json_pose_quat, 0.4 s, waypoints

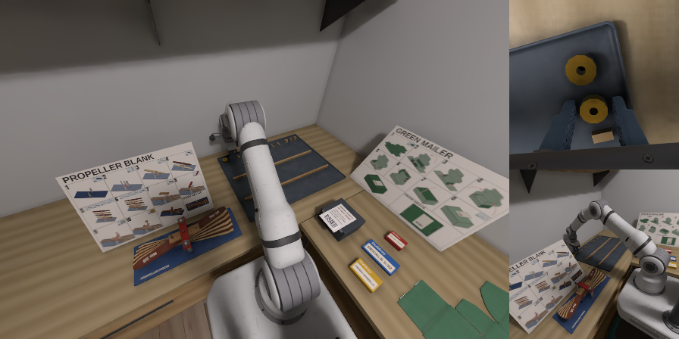R 716 -58 22, -1 0 -100, 99 -12 -1, 38. Base. Camera -2 117 660, 64 -28 -71, -40 -92 0
{"arm": {"position": [0.716, -0.058, 0.022], "rotation": [0.002, -0.750, -0.662, 0.002], "gripper": 0.038}, "base": [0.000, 0.000, 0.000]}

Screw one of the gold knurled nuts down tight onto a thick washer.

{"arm": {"position": [0.716, -0.058, 0.019], "rotation": [0.001, -0.751, -0.661, 0.002], "gripper": 0.000}, "base": [0.001, 0.000, 0.000]}
